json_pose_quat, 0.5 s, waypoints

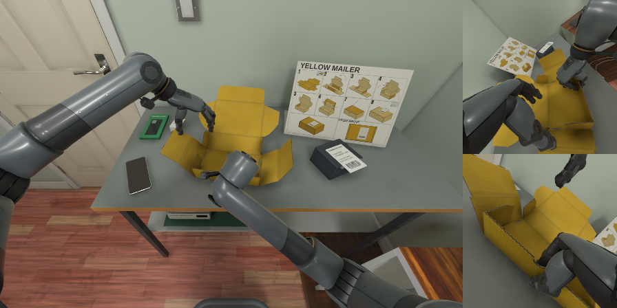R 518 -5 29, 7 1 -100, 100 -3 7, 1, tips 17 22 123, 23 38 120, 6 42 121, -13 48 121. L 597 116 174, 1 1 -100, -27 96 1, 80, tips 17 2 124, 28 -95 125, 6 -95 124, -17 -95 121. Base. Head 0 47. Camera 130 0 555, 68 0 -73, 0 -100 0
{"right": {"position": [0.518, -0.005, 0.029], "rotation": [0.021, 0.718, 0.695, 0.027], "gripper": 0.001, "thumb": [0.017, 0.022, 0.123], "index": [0.023, 0.038, 0.120], "middle": [0.006, 0.042, 0.121], "ring": [-0.013, 0.048, 0.121]}, "left": {"position": [0.597, 0.116, 0.174], "rotation": [0.005, -0.137, 0.990, 0.005], "gripper": 0.080, "thumb": [0.017, 0.002, 0.124], "index": [0.028, -0.095, 0.125], "middle": [0.006, -0.095, 0.124], "ring": [-0.017, -0.095, 0.121]}, "base": [0.000, 0.000, 0.000], "head": [0.000, 0.820]}

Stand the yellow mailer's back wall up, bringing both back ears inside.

{"right": {"position": [0.517, 0.005, 0.030], "rotation": [0.020, 0.718, 0.695, 0.027], "gripper": 0.000, "thumb": [0.017, 0.030, 0.121], "index": [0.023, 0.034, 0.119], "ring": [-0.013, 0.047, 0.121]}, "left": {"position": [0.597, 0.115, 0.174], "thumb": [0.017, 0.001, 0.123]}}
